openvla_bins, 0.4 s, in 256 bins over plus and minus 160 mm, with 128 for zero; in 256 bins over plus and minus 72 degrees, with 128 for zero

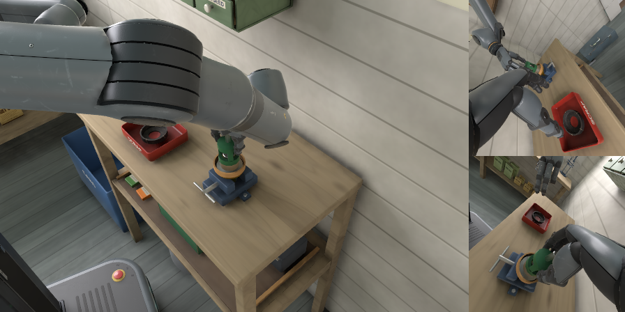R -12 -31 908, 5 69 73, -59 -57 57, 41, tips 14 17 123, 26 76 125, 6 74 124, -13 40 64. L -267 -129 989, 25 45 86, -76 -46 47, 86, tips 17 5 124, 28 -98 125, 6 -98 124, -13 -40 66. Base. Camera 788, -4 -69 -73

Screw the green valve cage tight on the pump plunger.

128 128 129 131 182 185 70 129 128 128 128 127 128 128 127 128 128 128 126 128 128 128 128 128 128 231 128 128 128 128 128 128 128 128 128 128 128 128 128 128 128
